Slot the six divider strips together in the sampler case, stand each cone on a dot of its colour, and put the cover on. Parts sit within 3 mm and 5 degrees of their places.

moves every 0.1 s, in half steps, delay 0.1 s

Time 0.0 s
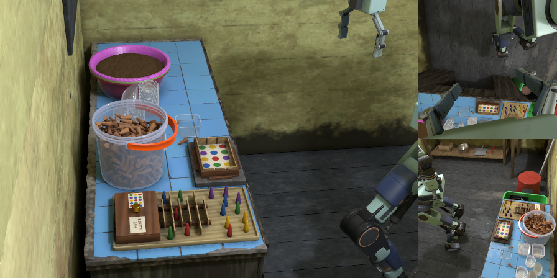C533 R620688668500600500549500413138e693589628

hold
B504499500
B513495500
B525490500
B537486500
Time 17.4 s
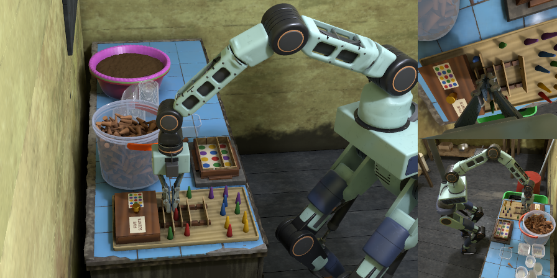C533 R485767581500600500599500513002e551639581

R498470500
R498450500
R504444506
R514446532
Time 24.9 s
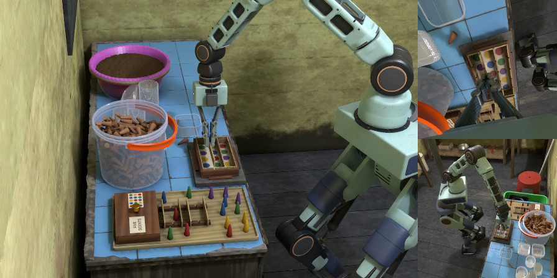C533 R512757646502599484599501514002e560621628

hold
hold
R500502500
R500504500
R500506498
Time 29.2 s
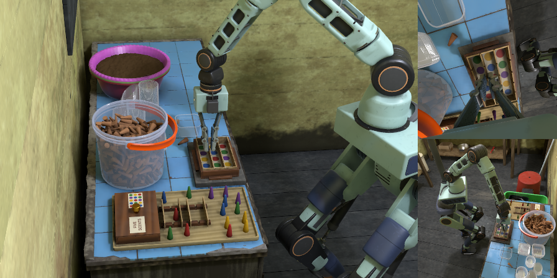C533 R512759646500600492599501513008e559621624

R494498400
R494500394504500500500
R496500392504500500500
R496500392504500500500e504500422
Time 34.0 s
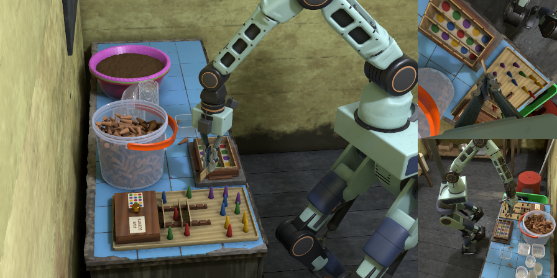C533 R511753610497600499585502447002e566615590

R510500604500558502500e486504536
R510500602500558502500e486506536
R508500600500558502500e486510536
R508500598500556502500e484512536
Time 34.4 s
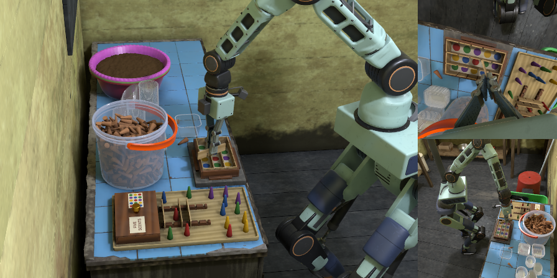C533 R514752633496600500554502416002e563615598

R508500586500550502500e484512532
R506500572500542502500e486512526
R504502554500532502500e488514520
R504506536500520500500e490512514
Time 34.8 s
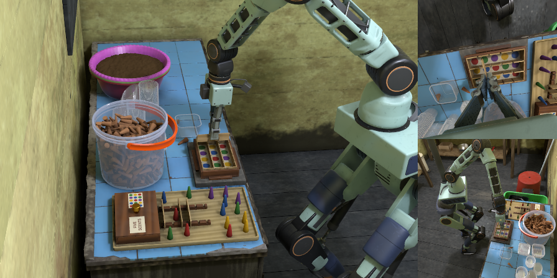C533 R515752650494600501521502402002e560618605

R502508518500510500500e492510508
R500510506
R500510500
R500508500
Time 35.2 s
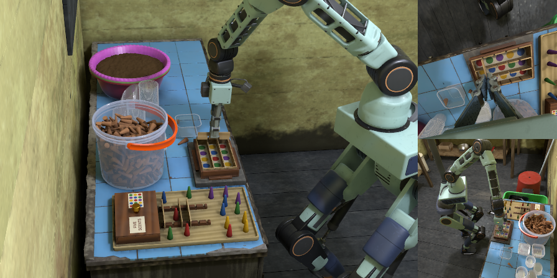C533 R515754654494600501514501401002e558620607

R500504500
R500502500
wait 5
R500502500
R500508500
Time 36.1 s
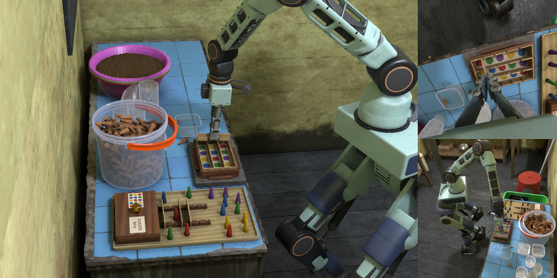C533 R515755654494600501514502401002e558620608

R500510498
R500510498
R500510500
R498510500
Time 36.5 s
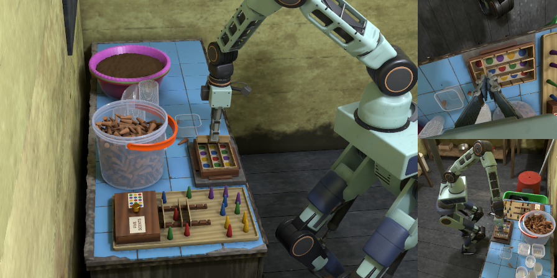C533 R516757654494600501514502401002e557621608

R500510500
R502508500
R504508500
R502508500500500498500
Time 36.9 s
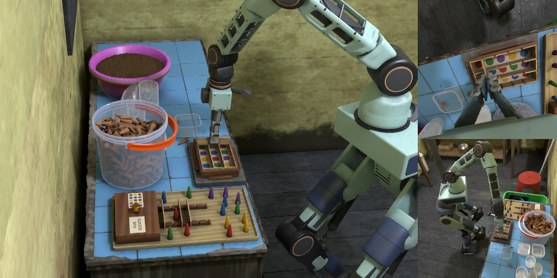C533 R516759654494600501514502401002e556622609

R500510500500500496500
R498512500500500494500
R498510500500500494500
R498510500500500494500
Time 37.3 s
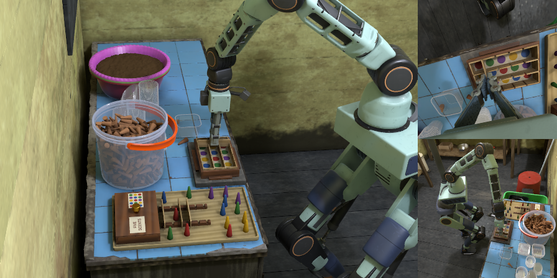C533 R516761654497600501514501401002e554625608

R498512498502500496500
R498512498502500498500
R500508500
R500506500
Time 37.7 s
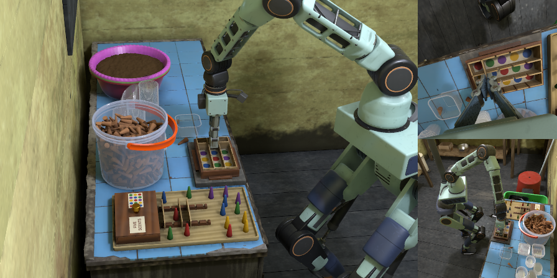C533 R515764654500600502514502401002e552628607

hold
hold
R498502500500500500510
R498502500500500500503
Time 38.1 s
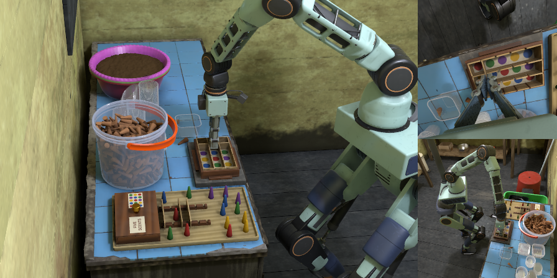C533 R515764654500600502514502401002e552628607

hold
hold
hold
hold
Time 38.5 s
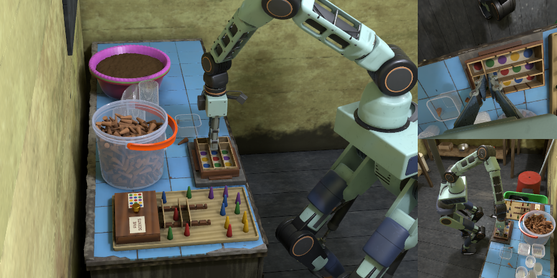C533 R515764654500600502514502401008e552628607

hold
hold
R500476500
R500456492500496500500
R492464460500476500500
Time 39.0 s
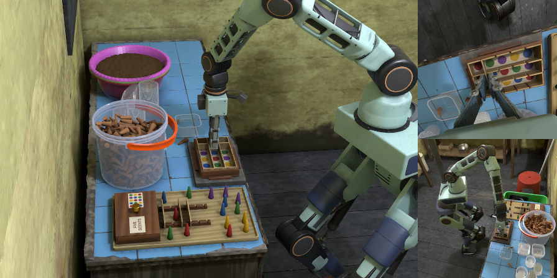C533 R515762654500600502514502401008e553627607

R484484424500456498500
R478496404500444498500e512490454
R476500400500442498500e510496454
R476500400498442500500e510496460
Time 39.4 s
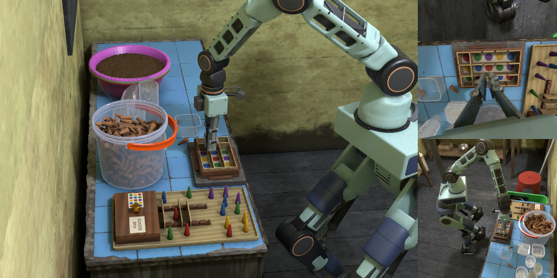C533 R512757640500600502541501409008e557622600

R476500398498440500500e510496464
R476500400500440500500e510500466
R476500398500442500500e508502466
R476500400498442500500e506504468
